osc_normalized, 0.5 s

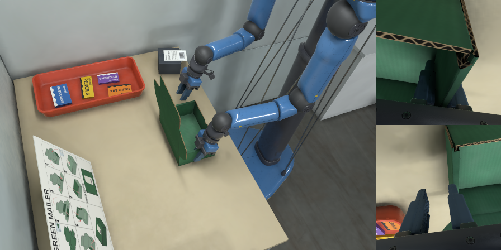R 458 -70 891, 35 4 -93, -11 99 0, 30. L 474 204 810, 35 2 -94, -7 100 0, 14. Base. Camera 826 851 1996, -25 -55 -80, -95 31 8

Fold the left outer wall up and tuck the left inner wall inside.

[0.000, 0.000, 0.000, 0.000, 0.000, 0.000, 0.36, 0.530, 0.414, 0.001, 0.001, -0.007, -0.151, 0.80, 0.000, 0.000, 0.000]
